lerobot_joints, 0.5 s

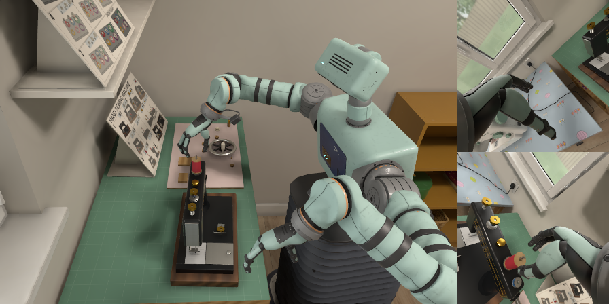R joints 89 51 -46 112 104 -116 98, 521 -81 313, 0 0 -100, 97 25 0, 43, tips 13 12 105, 20 67 105, 5 67 106. L joints 14 93 31 125 122 -106 74, 413 363 343, 0 0 -100, -100 0 0, 81, tips 13 10 103, 18 -89 104, 3 -90 105. Torso joints 190. Base. Camera 604 809 966, -16 -79 -59, -98 18 3
{"right_j1.pos": 88.9, "right_j2.pos": 51.1, "right_j3.pos": -45.6, "right_j4.pos": 112.2, "right_j5.pos": 103.6, "right_j6.pos": -116.1, "right_j7.pos": 97.6, "right_grip.pos": 53, "right_thumb_x.pos": 13.0, "right_thumb_y.pos": 11.5, "right_thumb_z.pos": 104.7, "right_index_x.pos": 20.5, "right_index_y.pos": 66.8, "right_index_z.pos": 105.1, "right_middle_x.pos": 4.9, "right_middle_y.pos": 67.5, "right_middle_z.pos": 105.6, "left_j1.pos": 14.2, "left_j2.pos": 93.1, "left_j3.pos": 31.3, "left_j4.pos": 125.4, "left_j5.pos": 121.8, "left_j6.pos": -106.3, "left_j7.pos": 74.2, "left_grip.pos": 100, "left_thumb_x.pos": 12.7, "left_thumb_y.pos": 10.3, "left_thumb_z.pos": 103.3, "left_index_x.pos": 17.8, "left_index_y.pos": -89.0, "left_index_z.pos": 104.3, "left_middle_x.pos": 3.4, "left_middle_y.pos": -89.5, "left_middle_z.pos": 105.2, "t1.pos": 189.6, "forward.pos": 0.0, "left.pos": 0.0, "turn_left.pos": 0.0}

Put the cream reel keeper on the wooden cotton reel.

{"right_j1.pos": 75.9, "right_j2.pos": 65.2, "right_j3.pos": -35.5, "right_j4.pos": 121.3, "right_j5.pos": 105.1, "right_j6.pos": -111.1, "right_j7.pos": 88.2, "right_grip.pos": 55, "right_thumb_x.pos": 12.5, "right_thumb_y.pos": 11.1, "right_thumb_z.pos": 104.6, "right_index_x.pos": 19.7, "right_index_y.pos": 67.1, "right_index_z.pos": 105.2, "right_middle_x.pos": 4.8, "right_middle_y.pos": 68.0, "right_middle_z.pos": 105.5, "left_j1.pos": 14.2, "left_j2.pos": 93.1, "left_j3.pos": 31.3, "left_j4.pos": 125.4, "left_j5.pos": 121.8, "left_j6.pos": -106.3, "left_j7.pos": 74.1, "left_grip.pos": 100, "left_thumb_x.pos": 12.7, "left_thumb_y.pos": 10.3, "left_thumb_z.pos": 103.3, "left_index_x.pos": 17.8, "left_index_y.pos": -89.0, "left_index_z.pos": 104.3, "left_middle_x.pos": 3.4, "left_middle_y.pos": -89.5, "left_middle_z.pos": 105.2, "t1.pos": 189.7, "forward.pos": -0.1, "left.pos": 0.0, "turn_left.pos": 0.0}
